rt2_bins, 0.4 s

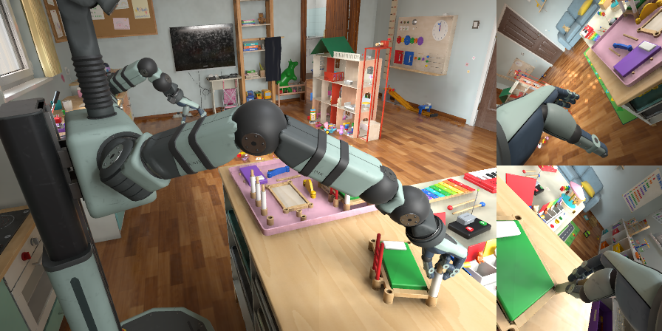R 558 -590 83, -1 -1 -100, 92 -40 -1, 7, tips 12 27 105, 20 42 105, 5 51 106, -8 36 47. L 396 347 204, -1 0 -100, -100 0 1, 81, tips 13 10 103, 18 -89 104, 3 -89 105, -11 -90 102. Base. Camera 10 -847 572, 42 81 -42, 87 -49 -6

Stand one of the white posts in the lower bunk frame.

0 128 128 128 128 128 128 216 128 124 128 129 132 128 128 132 128 128 128 128 128 128 128 128 128 128 0 128 128 128 128 128 128 128 128 128 128 128 128 128 128 128
